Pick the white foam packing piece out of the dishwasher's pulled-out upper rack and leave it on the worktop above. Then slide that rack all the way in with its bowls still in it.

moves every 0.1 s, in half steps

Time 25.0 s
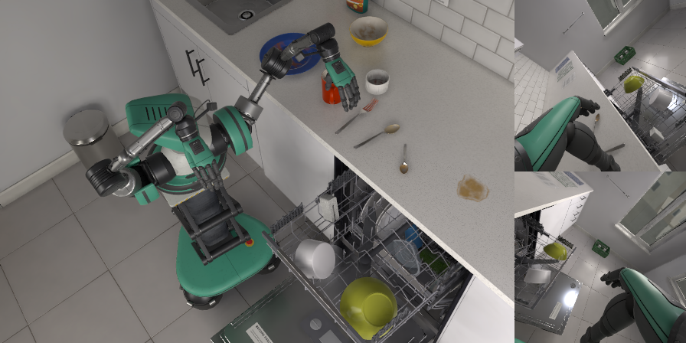C553 R428805477501600500550499414096t515488623i521606624m504606625r487607622l472604602e345800474 L533808548500600499450500586096t515512623i521394624m504394625r487393622l472396602e481820611

hold
R498496501 L498496501
R498486504e506494495 L497486503e508496501
R498474504e509484492 L498474504e513486503
R498462504499500498500e506472495 L498462504499500498500e511474507
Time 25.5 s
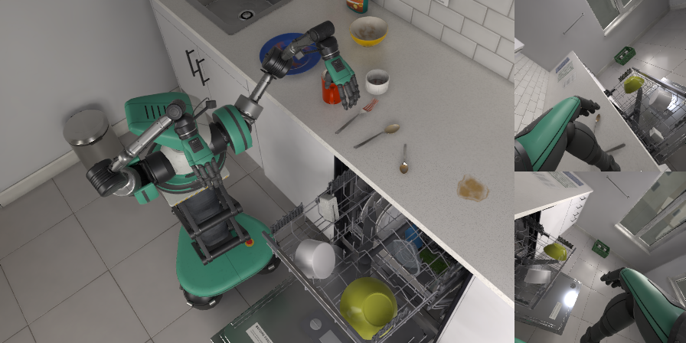C553 R427802477501600500550499414096t515488623i521606624m504606625r487607622l472604602e347799474 L532805548500600499450501586096t515512623i521394624m504394625r487393622l472396602e482818611

R498456504e504466499 L498456504e507462505
R497446503e508460504 L497446503e503452500
R498444501e508458506 L498444501e502448499
R500452500e504458505 L500450500e501452502
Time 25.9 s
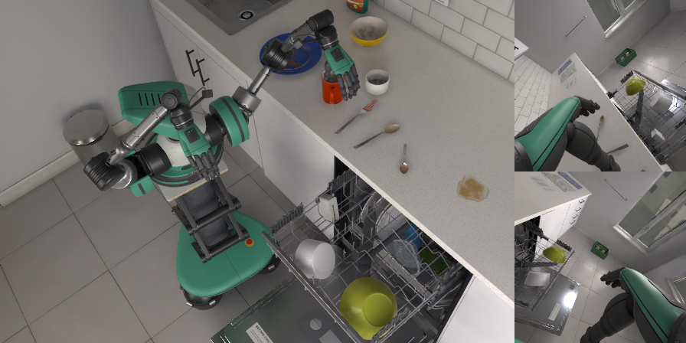C553 R427792478501600499550499414096t515488623i521606624m504606625r487607622l472604602e348791475 L532795549501600499450501586096t515512623i521394624m504394625r487393622l472396602e482809611

R502458499e501460504 L502456499e501454504
R502458499e500460503 L502458499e499454506
R500454500e499458506 L500456500e499454506
R499454498e499458506 L500454500e498452504
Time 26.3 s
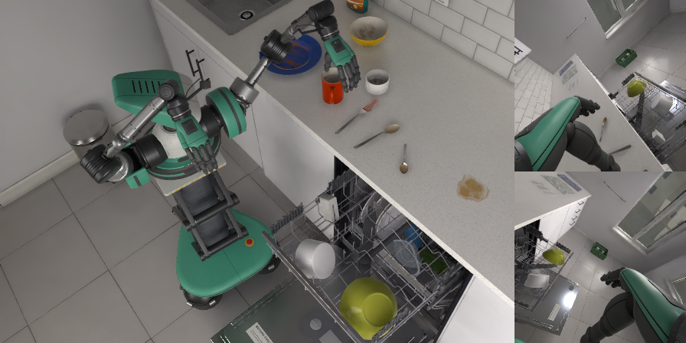C553 R427783478501600499550499414096t515488623i521606624m504606625r487607622l472604602e348782476 L532786549500600499450501586096t515512623i521394624m504394625r487393622l472396602e482799612

R499458498e498460504 L500456500e498454504
R500458500e501460504 L500456497e500454503
R500458500e500460503 L500460497e501458504
R502458499e501458504 L502458499e500456503
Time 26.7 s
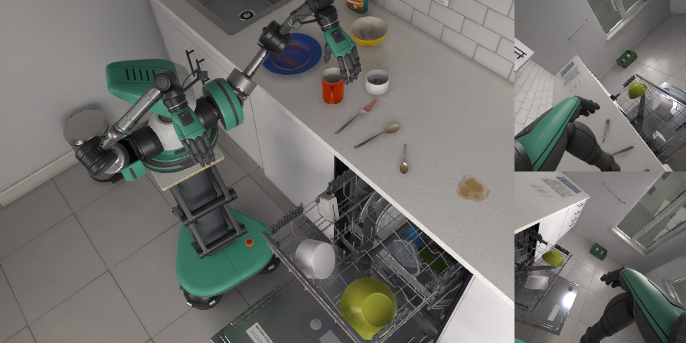C553 R427774478501600499550499413096t515488623i521606624m504606625r487607622l472604602e348774476 L532777549500600499450501586096t515512623i521394624m504394625r487393622l472396602e482790612

R502458499e501460504 L500456500e500456503
R502456499e501460504 L500456500e498454501
R499458498e501460502 L500458497e500456503
R500458497e501460502 L500458497e501456502
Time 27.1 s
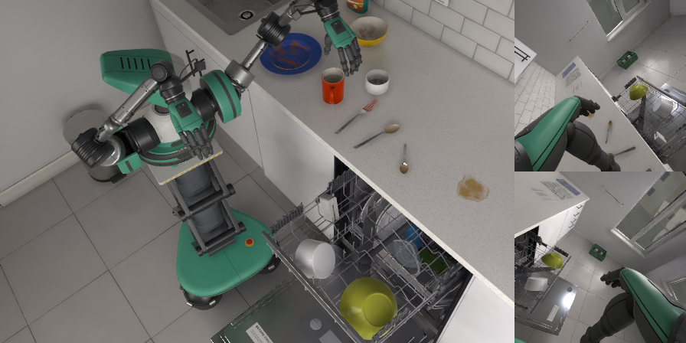C553 R427765478501600499550499414096t515488623i521606624m504606625r487607622l472604602e348766477 L532768548500600499450501586096t515512623i521394624m504394625r487393622l472396602e482781612

R500458497e501460502 L500458497e501456502
R502460499e501460502 L502460499e501458502
R502460499e502462499 L502460499e501458502
R502462499e500462497 L500462500e504460502
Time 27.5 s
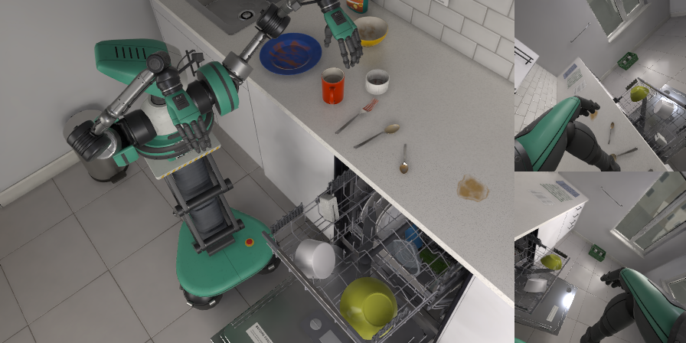C553 R428757477501600499550499413096t515488623i521606624m504606625r487607622l472604602e349758477 L532760548500600499450501586096t515512623i521394624m504394625r487393622l472396602e482772613

R499470498e499464493 L500470500e507466505
R499482498501500502500e498476491 L500480500e507478505
Re501490494 L500492497e506490501
R502500499 Le504502499
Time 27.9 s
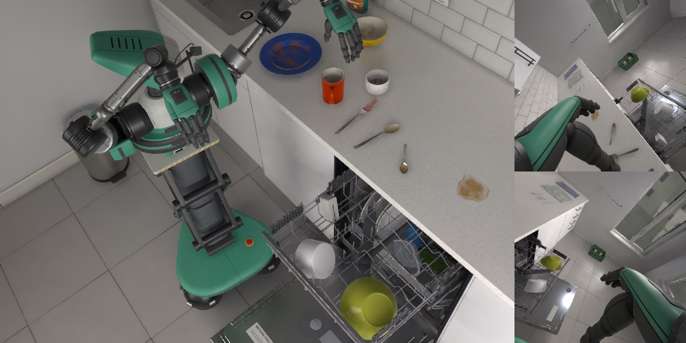C553 R427753477501600500550500413096t515488623i521606624m504606625r487607622l472604602e348753476 L532756548500600499450501586096t515512623i521394624m504394625r487393622l472396602e483767614

L502500499501500502500
hold
hold
hold
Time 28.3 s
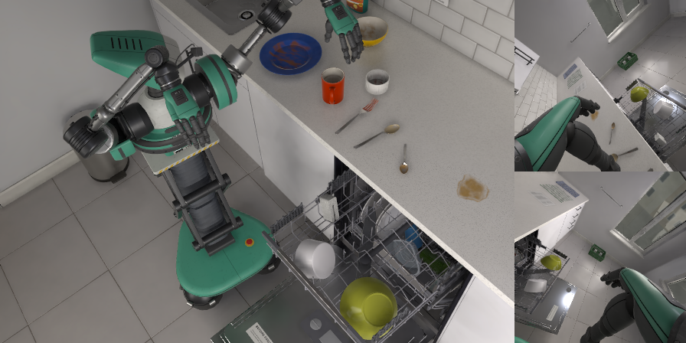C553 R428753477500600500550500413096t515488623i521606624m504606625r487607622l472604602e349753476 L533756548500600500450500586096t515512623i521394624m504394625r487393622l472396602e483767613

hold
Li501500500r500508501l500501501
Li502500500m501500500r500538496l502520507
Lm502500500r502563471l505552498
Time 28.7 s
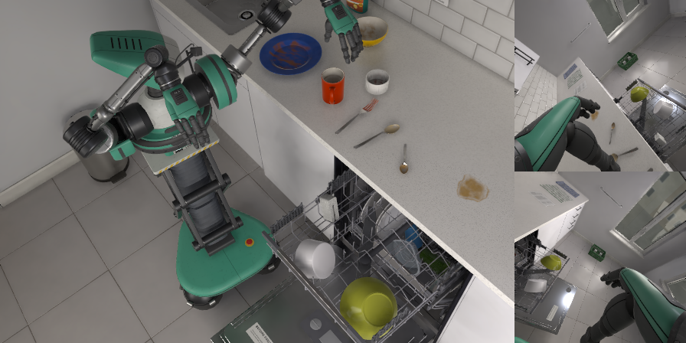C553 R428753477501600500550500413096t515488623i521606624m504606625r487607622l472604602e349753476 L533756548500600500450500586096t515512623i522395624m504394625r487408623l472401605e483767613

Li502500500r502553451l507562471
Lr502525452l505540452
Lr501504473l502512465
Ll500499483
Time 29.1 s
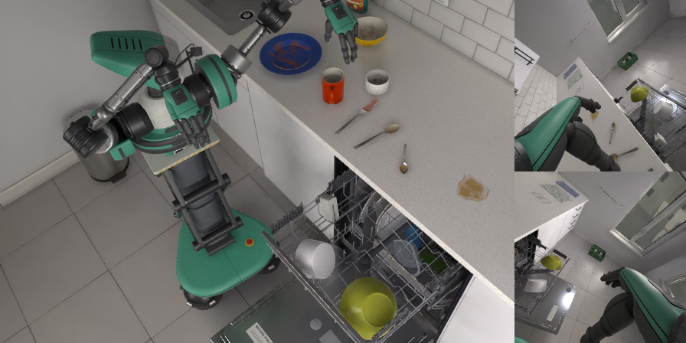C553 R428753477501600500550500413096t515488623i521606624m504606625r487607622l472604602e349753476 L533756548500600500450500586096t515512623i524395624m506394625r490460569l479462565e483767613

Ll501500496
L500500500r500500499l501500498
L502506506500498500500l500500498
L507514512501492504500
